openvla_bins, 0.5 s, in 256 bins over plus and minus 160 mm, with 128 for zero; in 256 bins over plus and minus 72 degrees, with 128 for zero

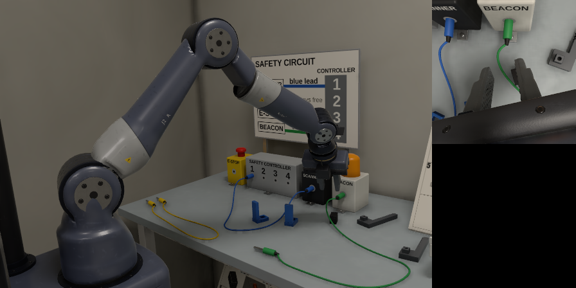R 314 114 1083, 30 71 64, 89 3 -45, 30. Base. Camera 462, -7 -98 -21

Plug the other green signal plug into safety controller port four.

94 133 85 126 94 120 71 128 128 128
